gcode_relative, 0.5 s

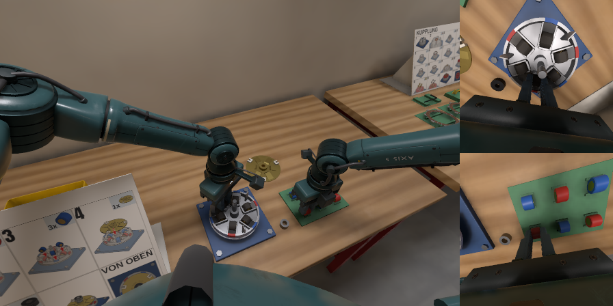R 391 -267 32, 0 0 -100, 26 -96 0, 17. L 421 -37 64, 0 -1 -100, -71 71 -1, 17. Base. Head -8 45. Camera 110 -11 566, 70 -10 -71, -14 -99 0

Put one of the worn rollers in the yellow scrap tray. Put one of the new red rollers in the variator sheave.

T1 G91 G1 X3.6 Y22.0 Z77.9 A0.1 B-0.2 C2.9 S0.4
T2 G91 G1 X12.8 Y19.9 Z67.8 A0.2 B0.0 C8.2 S0.0
